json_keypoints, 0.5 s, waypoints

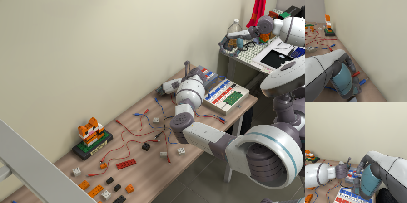R 636 -398 273, -1 57 -82, 100 1 0, 6, tips 24 39 133, 27 78 136, 9 54 93. L 907 -193 4, 61 -19 -77, -28 -96 1, 11, tips 24 -36 134, 26 -81 135, 9 -54 93. Camera -244 1157 1560, 50 -54 -68, -74 -67 -1
{"right": {"points": [636.3, -466.9, 370.8, 622.5, -398.2, 272.6, 648.6, -397.9, 272.6], "thumb": [23.7, 39.4, 133.5], "index": [26.6, 77.6, 135.6], "middle": [8.7, 54.4, 92.9]}, "left": {"points": [833.2, -169.9, 95.9, 902.6, -207.6, 4.1, 911.4, -177.5, 3.8], "thumb": [24.2, -35.8, 133.5], "index": [26.2, -80.7, 135.3], "middle": [8.6, -54.3, 93.0]}}

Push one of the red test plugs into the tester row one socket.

{"right": {"points": [636.5, -467.2, 370.6, 622.5, -398.4, 272.4, 649.1, -398.1, 272.4], "thumb": [23.6, 39.0, 133.4], "index": [26.3, 77.9, 135.5], "middle": [8.7, 54.4, 93.0]}, "left": {"points": [840.1, -170.1, 91.3, 909.6, -207.5, -0.3, 918.3, -177.8, -0.7], "thumb": [24.5, -35.8, 132.5], "middle": [8.5, -54.4, 93.6]}}
